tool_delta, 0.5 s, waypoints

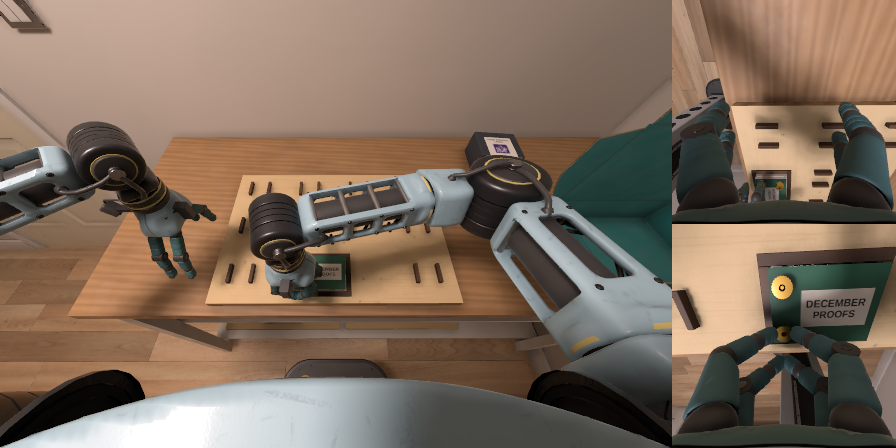R -77 483 170, 0 100 -1, 100 0 -3, 11, tips 18 -13 130, 19 14 130, -19 5 130, -19 -5 130. L -291 429 243, 0 100 0, 1 0 100, 112, tips 19 65 131, 19 -65 131, -19 -66 131, -19 65 131. Base. Head 0 56. Camera 539, 0 83 56, 100 0 0

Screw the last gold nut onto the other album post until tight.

R506486499500500589489t500521490i500467480m500470479r500530479 L500500500500500500500t500500500i500500500m500499500r500500500 B500500500
